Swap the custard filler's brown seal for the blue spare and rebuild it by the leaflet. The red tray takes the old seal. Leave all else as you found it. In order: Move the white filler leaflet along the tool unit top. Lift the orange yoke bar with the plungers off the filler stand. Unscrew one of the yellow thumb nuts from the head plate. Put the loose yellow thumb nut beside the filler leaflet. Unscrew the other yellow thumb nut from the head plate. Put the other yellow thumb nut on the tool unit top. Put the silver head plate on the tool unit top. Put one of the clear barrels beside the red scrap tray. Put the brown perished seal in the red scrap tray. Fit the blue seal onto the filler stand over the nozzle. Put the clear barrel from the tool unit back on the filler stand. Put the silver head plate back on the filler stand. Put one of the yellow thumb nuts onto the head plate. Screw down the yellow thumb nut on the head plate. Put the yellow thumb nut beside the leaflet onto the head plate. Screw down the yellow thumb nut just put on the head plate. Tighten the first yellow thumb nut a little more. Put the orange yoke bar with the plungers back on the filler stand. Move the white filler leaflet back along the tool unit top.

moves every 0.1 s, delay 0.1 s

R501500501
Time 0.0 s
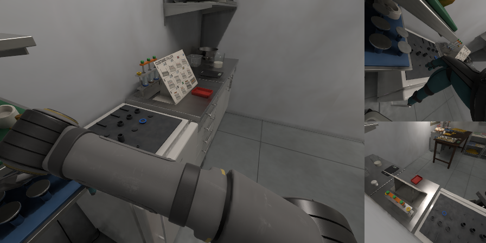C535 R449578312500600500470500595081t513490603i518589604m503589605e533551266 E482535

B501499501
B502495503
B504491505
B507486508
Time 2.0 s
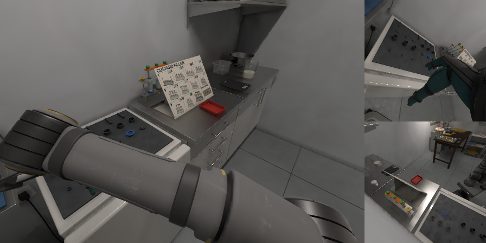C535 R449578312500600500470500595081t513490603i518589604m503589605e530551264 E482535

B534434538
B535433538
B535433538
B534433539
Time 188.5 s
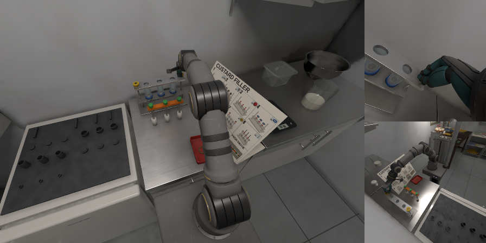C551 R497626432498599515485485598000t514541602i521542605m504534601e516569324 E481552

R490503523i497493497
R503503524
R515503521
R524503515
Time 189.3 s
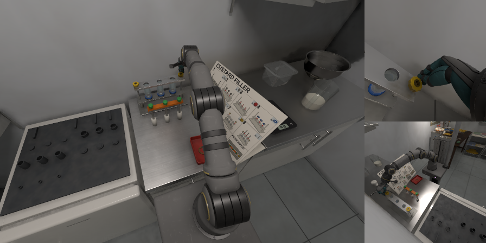C551 R505626440498599515485485598000t514543602i521543606m505535601e520577330 E481552

R510501479t500505497i496490496m500500501
R498500477
R487500478i497490497m500501501
R475500483
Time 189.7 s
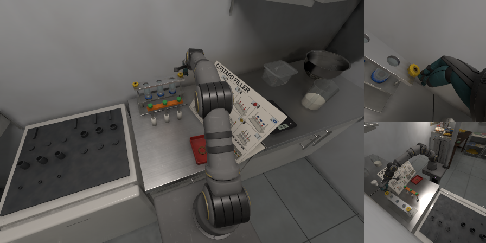C551 R507627434498599515486485598000t514542602i520543606m504534601e521570325 E481552

R469500490t501507497
R472499501
R477500509i497493497m500502502
R483500517
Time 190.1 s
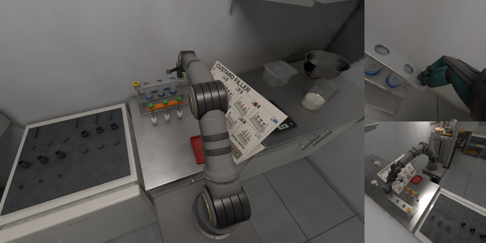C551 R497626432498599515485485598000t513541602i520540605m504533600e516569324 E481552

R490502523i498495498
R503503523m500503502
R515503521
R524503515
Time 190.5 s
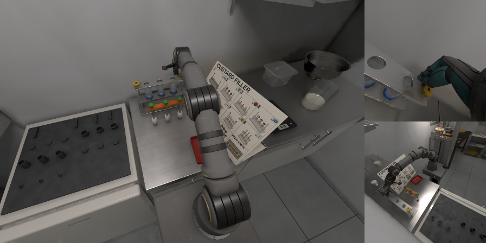C551 R495626439497599514485485598000t513541602i520540605m504533600e516577330 E481552

R531503510
R534503500i497492497
R528503492
R521501489i497494498
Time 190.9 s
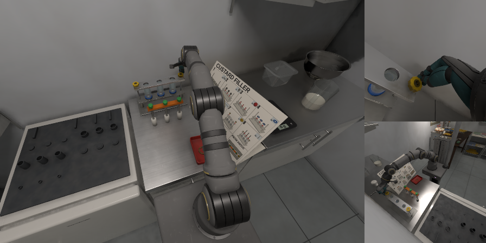C551 R504627440498599515485485598000t514543601i521541605m504535601e520577330 E481552

R516500489i497492497
R510499492
Ri498495498
hold
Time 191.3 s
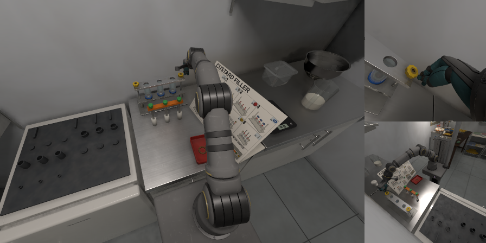C551 R509627437498599515485485598000t513543602i520540605m504534601e522573328 E481552

hold
hold
R499500495
R496500491
R490500486
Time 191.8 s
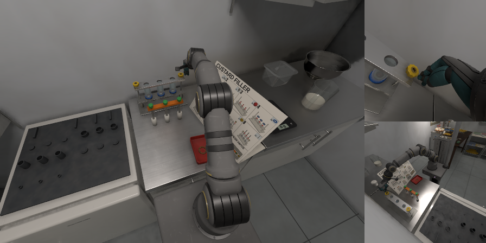C551 R508627436498599515485485598000t513543601i520541605m504534601e522571326 E481552

R484500484
R477500486
R471500491
R471500500
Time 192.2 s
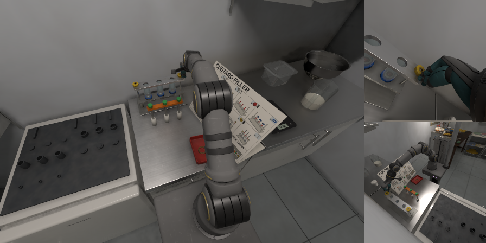C551 R502627431498599515486485598000t512542602i519539605m504532600e519568323 E481552

R474500506i499494497
R480499506
R487499502
R494493499t501497501i499501500m501509504
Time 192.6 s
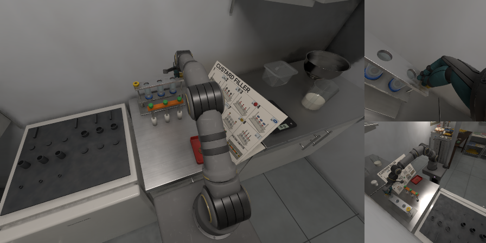C551 R495627432498599514485485598000t513543601i520538604m504533600e516569324 E481552

R498489498500499500500t500481503i501515502m501520504
R501490500500496499500t500471504i501525502m501528505
R503495502499493499500t499470504i500524501m501526505
R505499504499489499500m500520502
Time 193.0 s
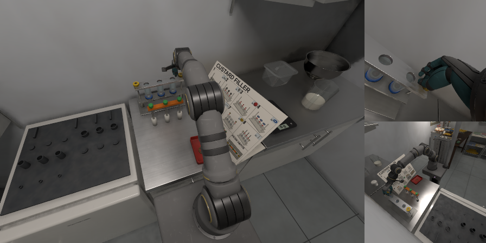C551 R494624432498599514482486597015t513526604i522555606m505553604e515569323 E481552

R507499505499486499500i498507499
R508499506499484498500m500505500
R508499505499483498500
R508499505499483498500
